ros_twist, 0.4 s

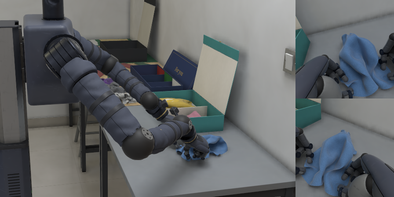R 543 -78 813, -8 40 -91, 99 13 -4, 3, tips 16 34 122, 16 60 123, 7 44 72, -10 40 64, -21 39 57. L 536 28 813, 6 -41 -91, -99 -15 0, 7, tips 17 -29 123, 16 -59 123, 7 -43 71, -10 -40 64, -21 -39 57. Base. Camera -38 -1567 1556, 25 92 -31, 97 -25 2

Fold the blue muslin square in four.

right_twist: {linear: {x: 0.001, y: 0.001, z: -0.004}, angular: {x: 0.00, y: 0.00, z: 0.00}}
right_gripper: {position: 0.000}
right_thumb: {thumb_x: 0.002, thumb_y: 0.003, thumb_z: -0.001}
right_index: {index_x: 0.001, index_y: -0.005, index_z: 0.000}
right_middle: {middle_x: 0.000, middle_y: 0.000, middle_z: -0.012}
right_ring: {ring_x: 0.000, ring_y: 0.000, ring_z: -0.011}
right_little: {little_x: -0.001, little_y: 0.001, little_z: -0.006}
left_twist: {linear: {x: 0.000, y: -0.001, z: -0.004}, angular: {x: 0.00, y: 0.00, z: 0.00}}
left_gripper: {position: 0.000}
left_thumb: {thumb_x: -0.002, thumb_y: -0.003, thumb_z: 0.002}
left_index: {index_x: -0.001, index_y: 0.003, index_z: 0.002}
left_middle: {middle_x: 0.000, middle_y: 0.000, middle_z: -0.010}
left_ring: {ring_x: 0.000, ring_y: 0.001, ring_z: -0.012}
left_little: {little_x: 0.002, little_y: 0.000, little_z: -0.007}
cmd_vel: {linear: {x: 0.000, y: 0.000}, angular: {z: 0.000}}
